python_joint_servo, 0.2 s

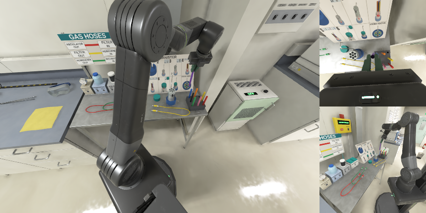R joints 78 35 58 13 72 -44, 176 -613 292, 27 -21 -94, -60 -80 0, 10. Torso joints 478. Base. Camera -115 -55 664, 46 -43 -78, -68 -73 0
arm.servo_j([1.360, 0.616, 1.010, 0.234, 1.255, -0.760])
arm.gripper.move(0.010)
torso.move(0.478)
base.move(0.000, 0.000, 0.000)

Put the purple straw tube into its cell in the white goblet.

arm.servo_j([1.279, 0.543, 1.127, 0.217, 1.197, -0.688])
arm.gripper.move(0.000)
